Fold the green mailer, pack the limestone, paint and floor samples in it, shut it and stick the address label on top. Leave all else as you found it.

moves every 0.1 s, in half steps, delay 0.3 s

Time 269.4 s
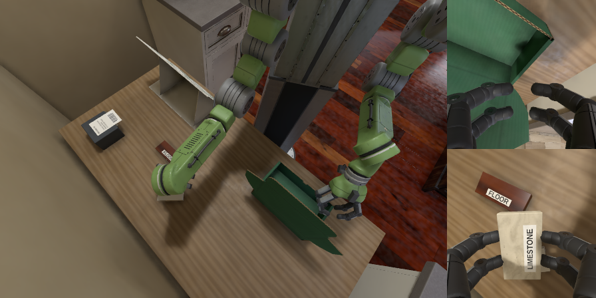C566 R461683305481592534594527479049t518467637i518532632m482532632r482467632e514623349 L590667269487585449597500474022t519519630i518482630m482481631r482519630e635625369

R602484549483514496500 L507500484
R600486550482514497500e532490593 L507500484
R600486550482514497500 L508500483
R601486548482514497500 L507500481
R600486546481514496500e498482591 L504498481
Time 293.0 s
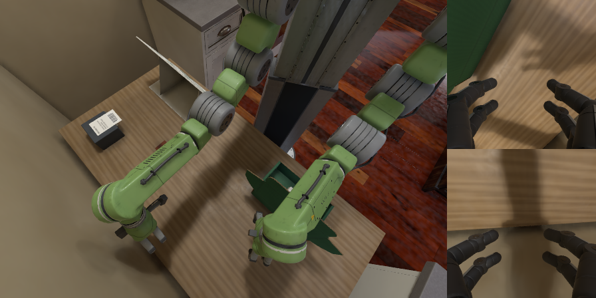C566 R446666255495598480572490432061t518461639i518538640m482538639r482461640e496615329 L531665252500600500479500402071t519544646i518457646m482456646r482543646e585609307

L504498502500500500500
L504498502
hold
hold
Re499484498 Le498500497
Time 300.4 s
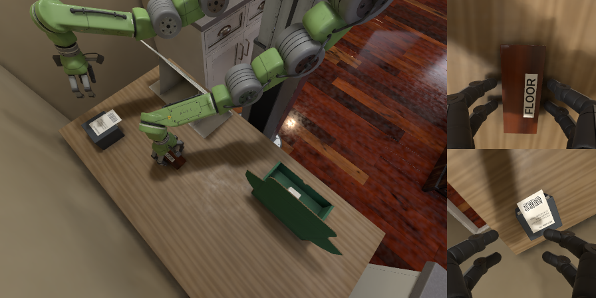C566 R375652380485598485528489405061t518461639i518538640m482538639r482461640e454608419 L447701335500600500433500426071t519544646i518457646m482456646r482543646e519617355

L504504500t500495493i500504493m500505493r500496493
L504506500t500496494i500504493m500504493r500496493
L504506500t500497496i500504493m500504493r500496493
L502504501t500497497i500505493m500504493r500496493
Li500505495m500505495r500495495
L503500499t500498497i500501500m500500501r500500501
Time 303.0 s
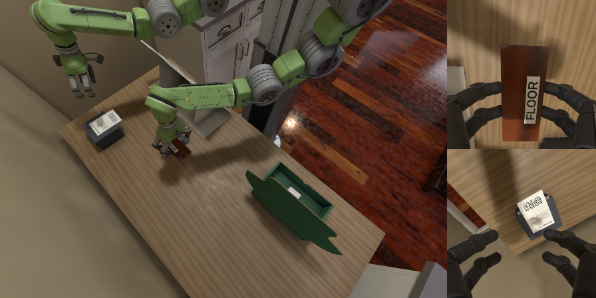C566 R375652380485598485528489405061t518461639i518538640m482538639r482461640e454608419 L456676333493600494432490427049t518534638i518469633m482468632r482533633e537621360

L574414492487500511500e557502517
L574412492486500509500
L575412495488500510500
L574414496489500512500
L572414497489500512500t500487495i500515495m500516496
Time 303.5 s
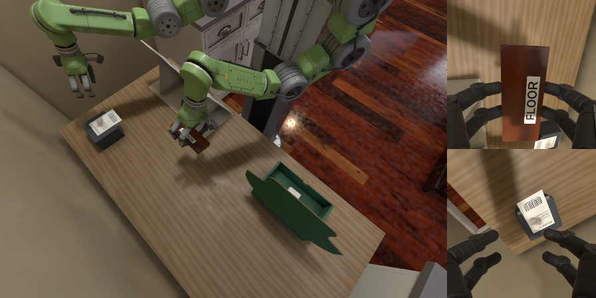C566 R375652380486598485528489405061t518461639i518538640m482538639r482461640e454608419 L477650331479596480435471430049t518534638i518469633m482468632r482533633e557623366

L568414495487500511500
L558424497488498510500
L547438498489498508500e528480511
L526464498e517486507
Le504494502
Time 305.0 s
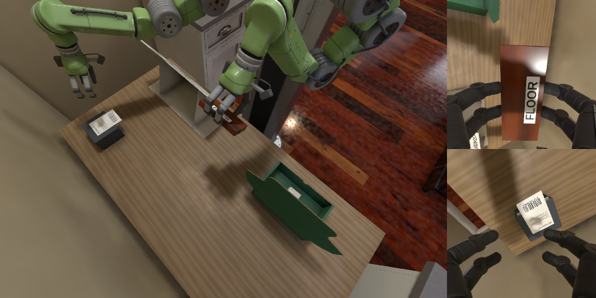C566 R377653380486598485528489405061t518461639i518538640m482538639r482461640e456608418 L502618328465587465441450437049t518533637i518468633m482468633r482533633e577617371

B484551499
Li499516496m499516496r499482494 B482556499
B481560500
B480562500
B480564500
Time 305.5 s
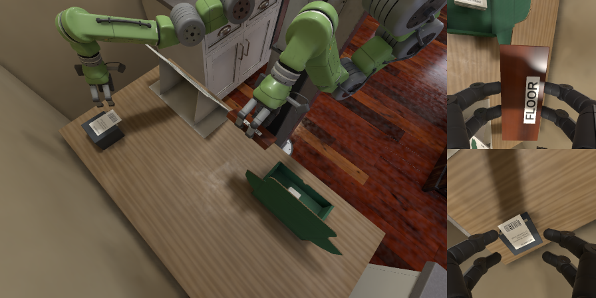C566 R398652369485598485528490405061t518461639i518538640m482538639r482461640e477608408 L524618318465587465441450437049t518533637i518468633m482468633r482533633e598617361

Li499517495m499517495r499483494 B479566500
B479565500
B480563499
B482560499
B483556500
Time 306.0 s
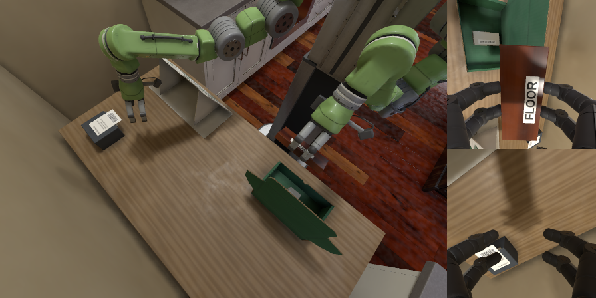C566 R427652355485598485528489405061t518461639i518538640m482538639r482461640e509608392 L553617303465587465441450437049t518533637i518468633m482467633r482532633e630617345

B484550500
Li499517495m499517495r499483494 B485544500
Li499517495m499517495r499483494 B488537500
Li499517495m499517495r499483494 B491529500
L497498505498500499500i499517495m499517495r499483494 B493521500
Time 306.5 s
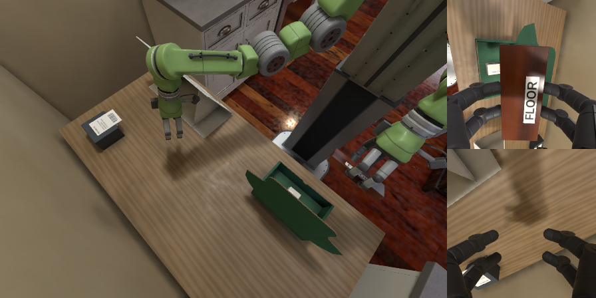C566 R458652339485598485528490405061t518461639i518538640m482538639r482461640e539608377 L584618287464587465441450437049t518533637i518468633m482467633r482532633e660617330

Li499517495m499517495r499483494 B496513500
Li499517495m499517495r499483494
Li499517495m499517495r499483494
Li499517495m499517495r499483494
Li498517495m498517495r499483494
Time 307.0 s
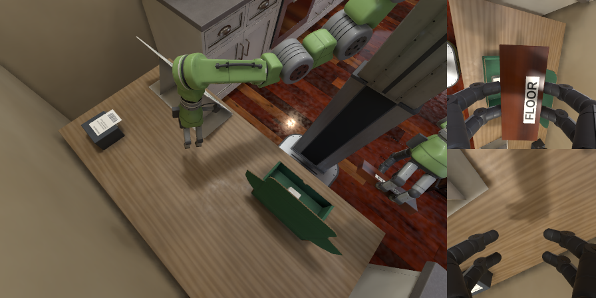C566 R474651332485598485528490405061t518461639i518538640m482538639r482461640e553608370 L600618280464587465441450437049t518533637i518468633m482467633r482532633e674617323

Li498517495m498517495r498483495
Li498517495m498517495r498483495
Li498517495m498517495r498483494
Li498517495m498517495r498483494
Li498517495m498517495r498483494
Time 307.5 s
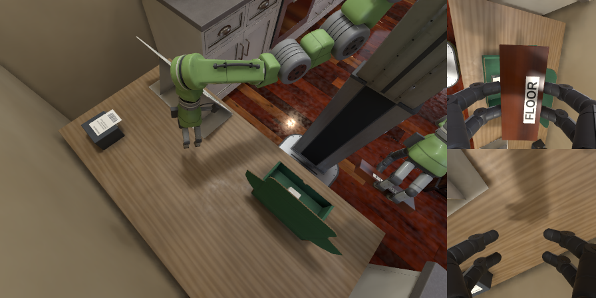C566 R473652332485598485528489405061t518461639i518538640m482538639r482461640e553608371 L599618280465587464440450437049t518533637i518468633m482467633r482532633e674617323

Li498517495m498517495r498483495
R509500500500498500500t500503497i500496495m500496495r500504495 L499504502501500498500i498517495m498517495r498483495
R533506493501494503500t500510491i500491491m500491491r500509491 L496522500505500496500i498517495m498517495r498483495
R559514486503488504500t500511492i500489492m500489492r500511492 L491542500508500493500i498517495m498517495r498483494
R582522482502484505500t500508495i500490496m500490496r500510496 L488556498510500489500i498517495m498517495r498483494
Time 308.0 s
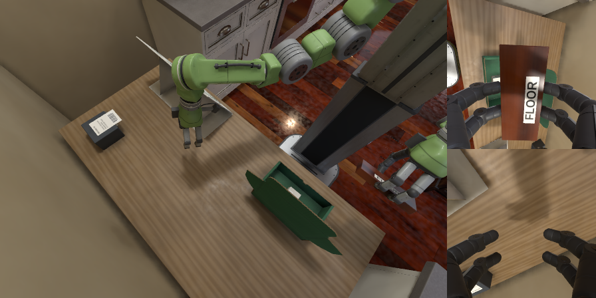C566 R474652332485598485528490405061t518461639i518538640m482538639r482461640e553608370 L600618280465587465441450437049t518533637i518468633m482467633r482532633e674617323

R594526477502482505500i500491499m500494499r500509499 L483566498513500489500i498517495m498517495r498483494
R598530477503480506500t500502500m500495500r500506500 L480572499513500489500i498517495m498517495r498483495
R597534479503480506500t500503500i500495500m500495500r500505500 L478572500513500489500i498517495m498517495r498483495
R596536476503480506500t500503500m500495500 L478572500514500487500i498517495m498517495r498483495
R594536475503482506500t500506500 L478572500514502487500i498517495m498517495r498483494
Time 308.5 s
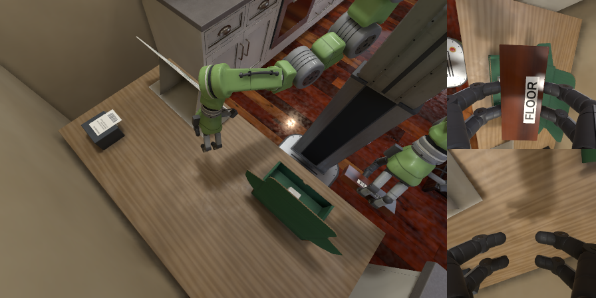C566 R490657328483597485539492408035t518473631i518524631m482525631r482476631e567616373 L596630280472592472437461433049t518533637i518468633m482467633r482532633e671618322

R594538472502482505500t500504499i500497498m500498498r500503498 L478572500513502489500i498517495m498517495r498483494
R591538469500482504500t500499500i500499500m500499500r500501500 L478572500513500489500i498517495m498517495r498483494
R589538463497482505500t500499500i500499500m500499500r500501500 L479572498513500489500i498516496m498517496r498483495
R586538457496482507500t500504499i500494498m500494498r500506498 L478572500513500489500i498516495m498517495r498483495
R583538453495482504500t500503500i500501500m500500501r500499500 L478570500513500489500i498517495m498517495r498483495
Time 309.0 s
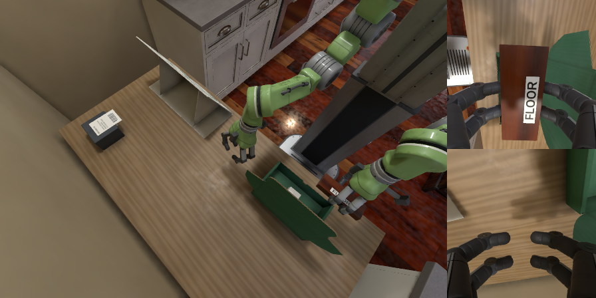C566 R516666321479596484555498417024t518479630i518519631m482519630r482481631e587624379 L590651280484597484432478430049t518533637i518468633m482467633r482532633e664621319

R578534455495484504500m500502501 L479566498511500488500i498517495m498518495r498483495
R567530463495486504500i500503501r500497501 L482556500510500489500i498517495m498518495r498483495
R552522475496488503500 L488542501507500495500i498517495m498518495r498483495
R526510489 L495520502i498517495m498517495r498483495
R510502498 L499504502500500500500i498517495m498517495r498483495
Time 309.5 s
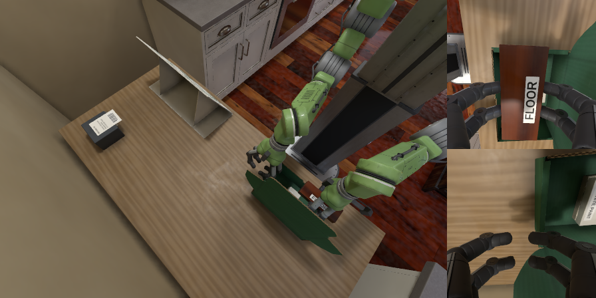C566 R537676310477595479567500426020t518481630i518517630m482517630r482483630e597629385 L584669279496600496431494428049t518533637i518468633m482467633r482532633e654623314

Li498517495m498517495r498483495
Li498517495m498517495r498483495
Li498517495m498517495r498483495
Li498517495m498517495r498483495
R497500501 Li498517495m498517495r498483495
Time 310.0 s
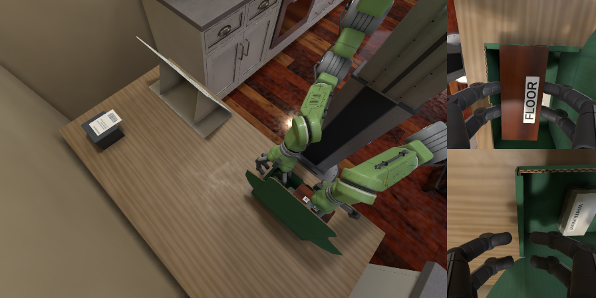C566 R546680305476594476572500430022t518481630i518519630m482519631r482481630e599630387 L582677279500600500431500428049t518533637i518468633m482467633r482532633e651623312

Li498517495m498517495r498483495
Li498517495m498517495r498483495
Li498517495m498517495r498483495
Li498517495m498517495r498483495
Li498517495m498517495r498483495
R502510501495500506500 Li498517495m498517495r498483495
R502524501487500511500 Li498517495m498517495r498483495
R502534501482500518500 Li498517495m498517495r498483495
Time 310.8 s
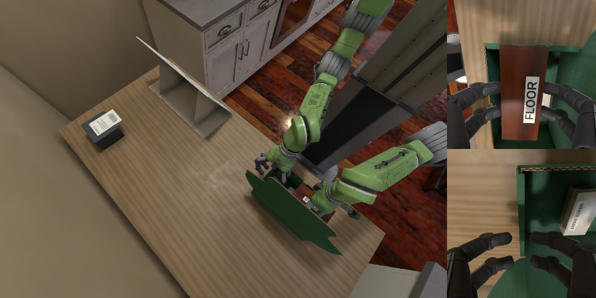C566 R545680305476594476572500430022t518481630i518519630m482519631r482481630e599630387 L582677279500600500431500428049t518533637i518468633m482467633r482532634e651624312

R504542502477500522500 Li498517495m498517495r498483495
R504546502477500522500 Li498517495m498517495r498483495
R504546502479500523500 Li498517495m498517495r498483495
R504542502483500520500 Li498517495m498517495r498483495
R504536502487500516500 Li498517495m498517495r498483495
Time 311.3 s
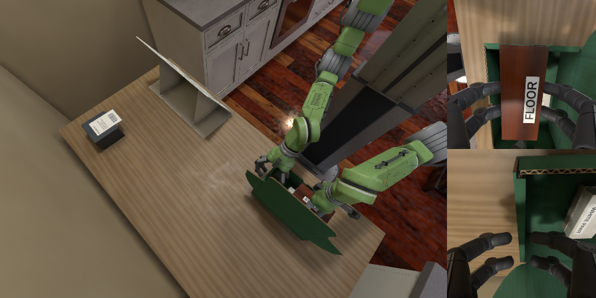C566 R545686305468589467572500430022t518481630i518519630m482519631r482481630e603632395 L582677279500600500431500428049t518533637i518468633m482467633r482532634e651624312

R502528501493498512500 Li498517495m498517495r498483495
R502520501495498509500 Li498517495m498517495r498483495
R504512502 Li498517495m498517495r498483495
R504504502499500502500 Li498517495m498517495r498483495
Li497517495m497517495r498483495
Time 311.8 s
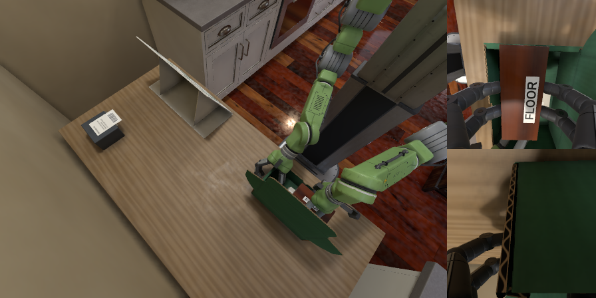C566 R545697304454576455572502430022t518481630i518519630m482519631r482481630e606635401 L582677279500600500431500428049t518533637i518468633m482467634r482532634e651624312

Li497517495m497517495r497483495
R501500503499500502500t500502500i500499500m500499500r500501500 Li497517495m497517495r497483495
Rt500506500i500495500m500495500r500505500 Li497517495m497517495r497483495
Li497517495m497517495r497483495
Rt500504500i500495500m500495500r500505500 Lt501488496i497517495m497517495r497483495
Rt500503500i500495500m500495500r500505500 Li497517495m497517495r497483495
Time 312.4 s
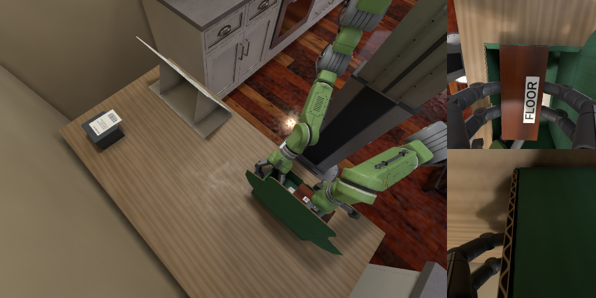C566 R545699304452574453572503431020t518482630i518518630m482519631r482482630e606635402 L582677279500600500431500428049t518533637i518468633m482467634r482532634e651624312

Ri500495500m500495500r500505500 Li497517495m497517495r497483495
Rt500503500i500501500m500495500r500502500 Li497517495m497517495r497483494
R502502501t500504500i500501500m500498500r500499500 Li497517495m497517495r497483494
R500504500t500500499i500498499m500498499r500502499 Li497517495m498517495r498483494
R500510500497500505500t500501498i500493497m500494497r500507497 Li498517495m498517495r498483494
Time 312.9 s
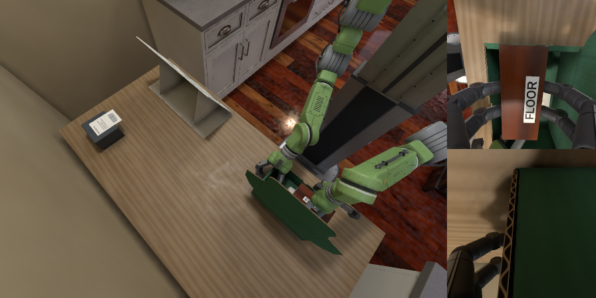C566 R545699304452574453572503431008t518488631i518512631m482511631r482488631e606635402 L582677279500600500431500428049t519533637i518468633m482467634r482532634e651624312

R500516500495500509500t500504497i500489495m500491495r500511495 Li498517495m498517495r498483495
R499524502494500508500t500505497i500490495m500490494r500511494 Li498517495m498517495r498483495
R496530503493500510500i500490495 Li498517495m498517495r498483495
R496534503t500505497 Li498517495m498517495r498483495
R496536503493502512500 Li498517495m498517495r498483494
Li498517495m498517495r498483495
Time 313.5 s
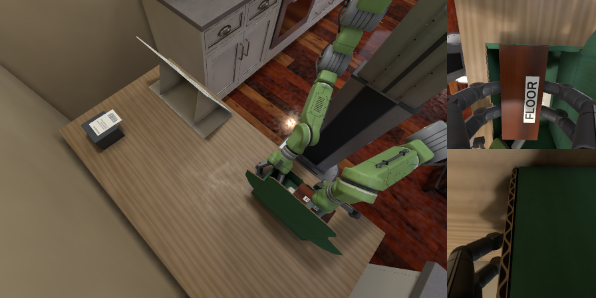C566 R545699304451573452572503431005t518489630i518510630m482509630r482488631e606635402 L582677280500600500431500428049t519533637i518468633m482467634r482532634e651623312

Li498517495m498517495r498483495
Li498517495m498517495r498483495
Li498517495m498517495r498483495
Li498517495m498517495r498483495
Li498517495m498517495r498483495
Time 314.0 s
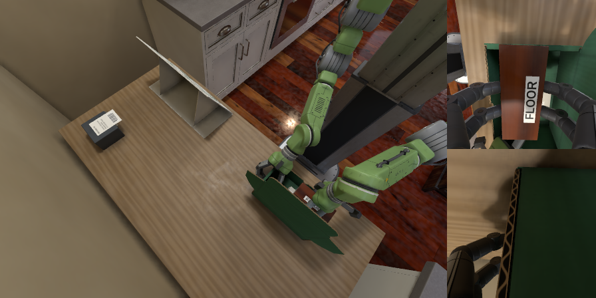C566 R545699304450572453574507433005t518490629i518511630m482509630r482488630e606635401 L583677280500600500431500428049t519533637i518468633m482467634r482532634e651624312

Li498517495m498517495r498483495
Li498517495m498517495r498483495
Rt500504498i500491495m500492495r500510495 Li498517495m498517495r498483495
R496536503t500502499i500496498m500496498r500505498 Li498517495m498517495r498483495
R496538503t500499500i500499500m500500501r500501500 Li498517495m498517495r498483495
Ri500501500m500501500r500499500 Li498517495m498517495r498483495
Rt500498500i500502500m500502500r500498500 Li498517495m498517495r498483495
Rt500498500i500502500m500502499r500498500 Li498517495m498517495r498483495
R495538504486506506500t500496500i500504500m500504500r500496500 Li498517495m498517495r498483495
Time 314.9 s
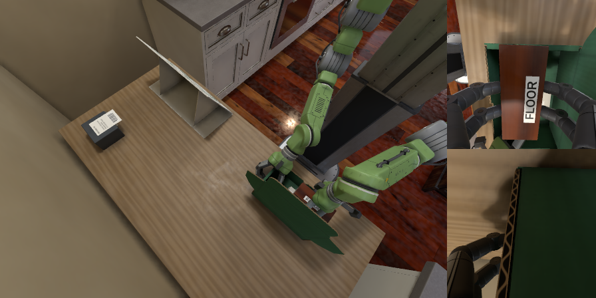C566 R545699304450572453574507433007t518489629i518512630m482510631r482487631e606635401 L583677280500600500431500428049t519533637i518468633m482467634r482532634e651624312

Rt500494501i500506500m500508500r500494500 Li498517495m498517495r498483495
Rr500496500 Li498517495m498517495r498483495
Li498517495m498517495r498483495
Li498517495m498517495r498483495
Li498517495m498517495r498483495
R497536505488506505500 Li498517495m498517495r498483495
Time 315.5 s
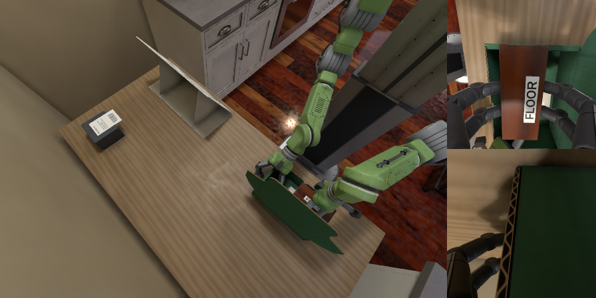C566 R545699304449572452574507433020t518482630i518518630m482518630r482481631e606635401 L583677280500600500431500428049t519533637i518468633m482467634r482532634e651624312

R498530504489504503500 Li498517495m498517495r498483495
R496524503489504503500 Li498517495m498517495r498483495
R496516503492504507500 Li498517495m498517495r498483495
R495510504495502509500 Li498517495m498517495r498483495
R494502503497502510500 Li498517495m498517495r498483495
R495494502499502506500 Li499517495m498517495r498483495
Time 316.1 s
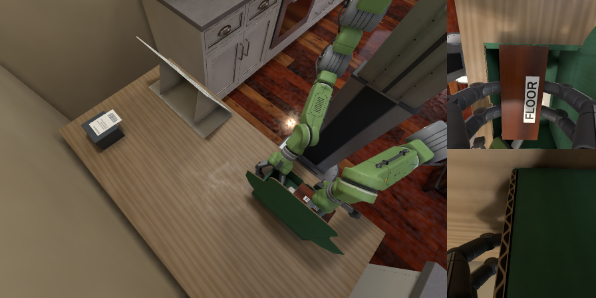C566 R545700303452573452574505433022t518481630i518519630m482519630r482481631e606635401 L582677280500600500431500428049t519533637i518468633m482467634r482532634e651624312

R497484501499502502500 Li499517495m498517495r498483495
R496464498503504490500 Li499517495m498517495r498483495
R494444499509506478500 Li499517495m498517495r498483495
R497440501518506471500 Li499517495m498517495r498483495
R502444501522504471500 Li499517495m498517495r498483495
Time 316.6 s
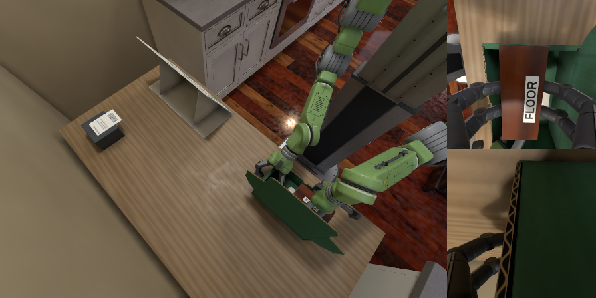C566 R545697304452575454574506433022t518481630i518519630m482519630r482481631e606635402 L582677279500600500431500428049t519533637i518468633m482467634r482532634e651624312

R504450500524500472500 Li499517495m498517495r498483495
R504458502524500476500e468488445 Li499517495m498517495r498483495
R501470503517500484500e476494460 Li499517495m499517495r498483495
Li499517495m499517495r498483495
R504496502 Li499517495m499517495r498483495
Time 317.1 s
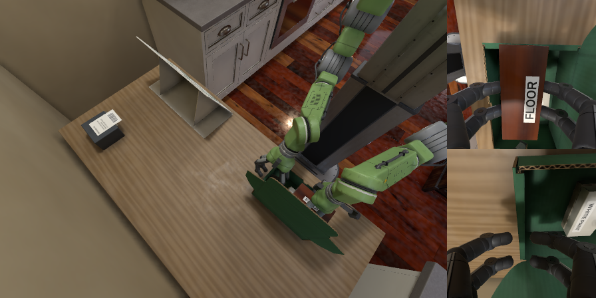C566 R545683304472591470572499431022t518481630i518519630m482519630r482481631e602631391 L582677279500600500431500428049t519533637i518468633m482467634r482532634e651623312

Li499517495m499517495r498483495
Li499517495m499517495r498483495
Li499517495m499517495r498483495
R497494501501496498500 L493502505i499517495m499517495r498483495
R490476506503488499500 L467506519i499517495m499517495r498483495
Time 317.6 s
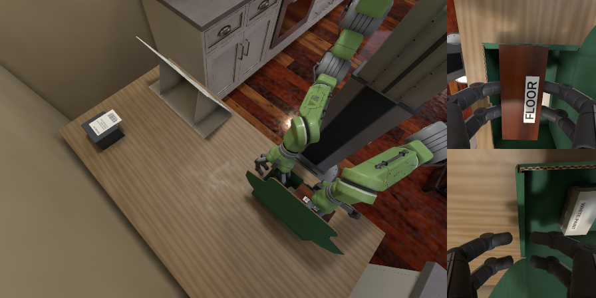C566 R545681305476594475572500431022t518481630i518519630m482519630r482481631e599631387 L582677279500600500431500428049t519533637i518468633m482467634r482532634e651624312

R480458512504478500500 L448518534i499517495m499517495r498483495
R473444517509470500500 L447538536i499517495m499517495r498483495
R467434519509466500500 L461556527499498502500i499517495m499517495r498483495
R465430520509464500500 L478558516i499517495m499517495r498483495
R467430519509464500500 L495550506i499517495m499517495r498483495
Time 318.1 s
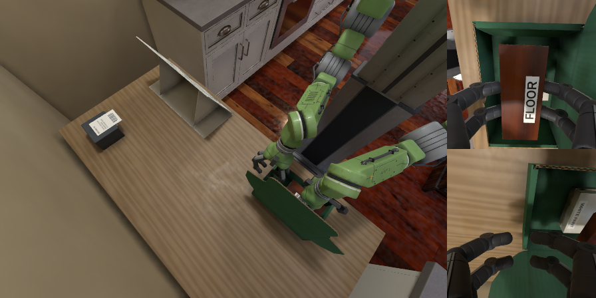C566 R542675306479595475580501440022t518481630i518519630m482519630r482481631e598630385 L574680284501600500431500428049t519533637i518468633m482467634r482532634e646623312

R469432515509464500500 L504536502i499517495m499517495r498483495
R473442513509468500500 L504524500i499517495m499517495r498483495
R486466509506482501500 L502512501i499517495m499517495r498483495
Li499517495m499517495r498483495
Li499517495m499517495r498483495
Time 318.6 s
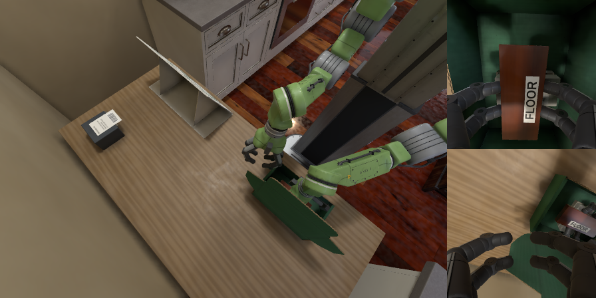C566 R533656311487596477595505470022t518481630i518519630m482519630r482481631e591624379 L570693287500600500431500427049t519533637i518468633m482467634r482532634e642626312

Li499517495m499517495r498483495
Li499517495m499517495r498483495
Li499517495m499517495r498483495
Li499517495m499517495r498483495
R504500500 Li499517495m499517495r498483495
Li499517495m499517495r498483495
Li499517495m499517495r498483495
Li499517495m499517495r498483495
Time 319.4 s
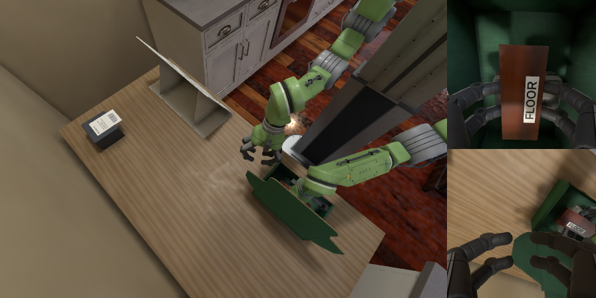C566 R532654312488597478597506475022t518481630i518519630m482519630r482481631e589622377 L570694287500600500431500427049t519533637i518468633m482467634r482532634e643626312

Li499515496m499516496r499485496
R494488499503488499500 L502498501t500495499i500507499m500507499r499493499
R487472495507474499500 L502496501t500500501i500500501m500500501r500500501
R484466492509466500500 L502494501t500501502i500499502m500499502r500501502
R486470488509462500500 L502492501t500501502i500499503m500499503r500501503
R487474486509462500500 L502492501t500502503i500499504m500499504r500501504
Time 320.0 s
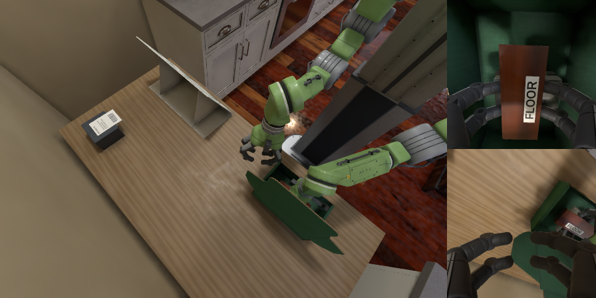C566 R531652311490597479598506481022t518481630i518519630m482519630r482481631e588621377 L570694287500600500431500427050t519533637i518467634m482467634r482533634e643626312

R488476485509464500500 L502490501t500503504i500497506m500497506r500503506
R491480482509464500500 L502476501t500505504i500495506m500496506r500504505
R496486482508464502500 L502460501m500496503r500504503
R500494482508464502500 L503448499t499502500i500498501
R506502480509464500500e489478478 L502442501t499501499i500499500e496492498
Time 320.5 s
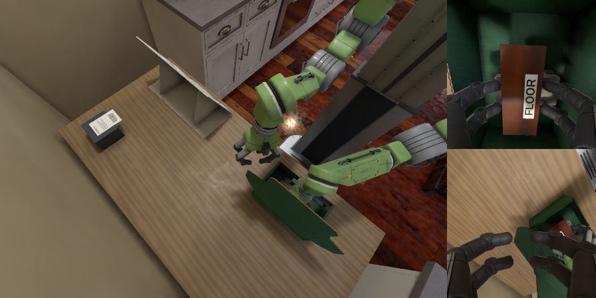C566 R527645308496599485598506516022t518481630i518519630m482519630r482481631e579614369 L570692287500600500431500427059t519537642i518463640m482462641r482537641e643626312

R506502485506474501500e494482486 L504458502r500501500e495494497
Re497494494 L502482501
hold
L502498501
hold
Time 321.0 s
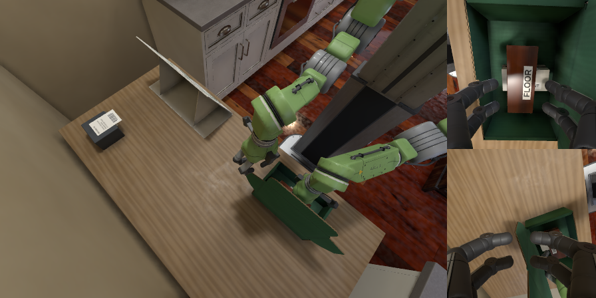C566 R527645303499600491590504544022t518481630i518519630m482519630r482481631e576609362 L570680287499600500431499427065t518540643i518460643m482459643r482540642e643624312

hold
R503500499500496500500t500498500i500502500m500502500r500498500 L522484493t500497496i500503495m500504495r500497495
R504500497502492501500 L544466485501500503500t500493491i500509488m500509488r500491488
R505500494502490501500t500498500 L561454478499500506500t500489489i500511489m500511489r500489489
R506500492503488499500 L573446473499498506500t500491492i500511493m500510493r500489493
R505502494504488500500 L578442471502498505500i500510498m500510498r500490498
